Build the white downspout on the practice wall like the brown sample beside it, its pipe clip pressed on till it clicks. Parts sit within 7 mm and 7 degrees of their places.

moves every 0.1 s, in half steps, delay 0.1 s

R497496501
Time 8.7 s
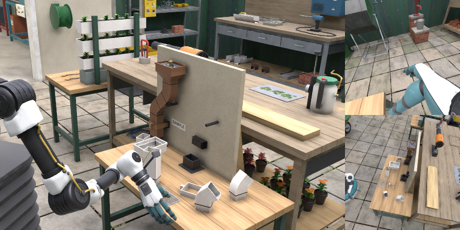C521 R501709552563573525516518403096t515488623i521606624m504606625r487607622l472604602e424665499

R498492504497492501500
R497484507491482505500
R498476510486474507500
R497472512484470506500
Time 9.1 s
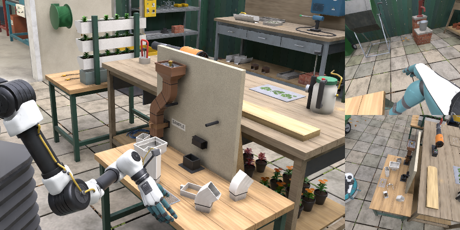C521 R501708553560576527523515404096t515488623i521606624m504606625r487607622l472604602e424665498

R496474514486468507500
R496476514486470507500
R498480510489476506500
hold
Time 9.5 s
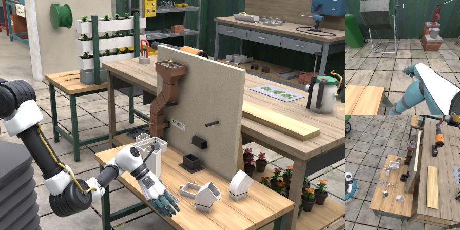C521 R500703556550581530542508409096t515488623i521606624m504606625r487607622l472604602e426663495

hold
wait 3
R497496501
R497494503
hold
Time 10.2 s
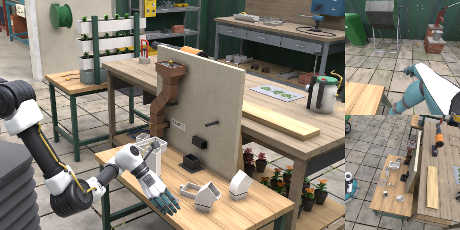C521 R500703556549582530545507411096t515488623i521606624m504606625r487607622l472604602e427662494

R497496501
hold
hold
B501500501
B505498508
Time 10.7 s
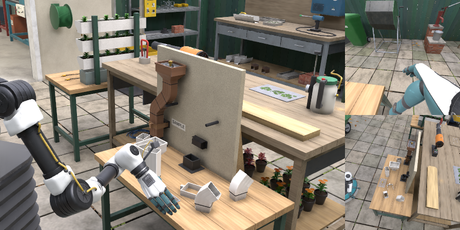C521 R500702556549582531545507411096t515488623i521606624m504606625r487607622l472604602e427662494

B514495519
B523491532
B532488544
B539486554
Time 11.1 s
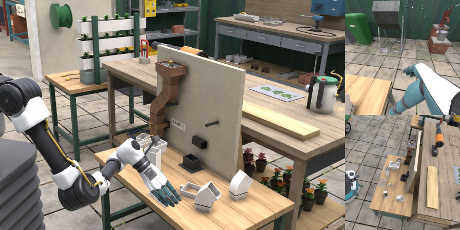C521 R501702568547582533549507413096t515488623i521606624m504606625r487607622l472604602e432662503

B545485561
B549484567
B550483569
B550483570
